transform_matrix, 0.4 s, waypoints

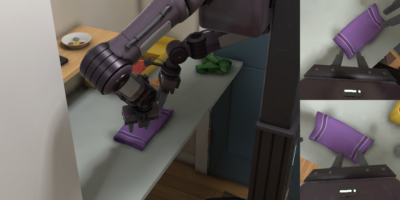R 331 -36 74, 25 19 -95, 54 -84 -3, 42. L 317 141 85, 30 -31 -90, -71 -70 0, 42. Base. Camera -323 1167 995, 42 -72 -55, -88 -48 -3
right matrix: 0.804 0.542 0.245 0.331 0.507 -0.840 0.194 -0.036 0.311 -0.031 -0.950 0.074; gripper: 0.042
left matrix: 0.633 -0.713 0.302 0.317 -0.644 -0.701 -0.306 0.141 0.430 0.000 -0.903 0.085; gripper: 0.042
base: 0.000 0.000 0.000

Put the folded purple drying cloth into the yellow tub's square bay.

right matrix: 0.977 0.187 0.099 0.348 0.183 -0.982 0.045 0.011 0.106 -0.026 -0.994 0.075; gripper: 0.070
left matrix: 0.586 -0.786 0.198 0.323 -0.746 -0.619 -0.246 0.202 0.315 -0.004 -0.949 0.137
base: 0.000 0.000 -0.001
